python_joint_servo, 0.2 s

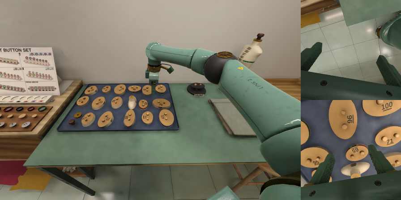R joints 103 26 -101 51 130 -101 -8, 649 -259 134, 0 1 -100, -90 44 1, 68. L joints 101 59 -71 88 146 -143 34, 517 387 261, 0 0 -100, -78 -62 0, 110. Torso joints 279. Base. Camera 168 -32 521, 69 -29 -66, -39 -92 0
right.servo_j([1.793, 0.454, -1.755, 0.885, 2.268, -1.765, -0.147])
right.gripper.move(0.068)
left.servo_j([1.766, 1.022, -1.240, 1.534, 2.550, -2.492, 0.591])
left.gripper.move(0.110)
torso.move(0.279)
base.move(0.000, 0.000, 0.000)

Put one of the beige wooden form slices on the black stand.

right.servo_j([1.793, 0.455, -1.755, 0.887, 2.268, -1.765, -0.146])
base.move(0.020, -0.005, 0.004)
